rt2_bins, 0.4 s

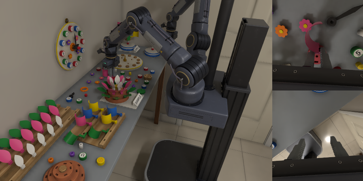R 263 -460 120, 1 0 -100, -53 -85 0, 63. L 545 -54 34, 1 0 -100, -30 -95 0, 13. Base. Camera 52 1056 680, 24 -81 -53, -95 -31 4

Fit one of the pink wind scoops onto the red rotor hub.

0 128 128 128 128 128 128 110 128 128 129 128 128 128 191 128 128 128
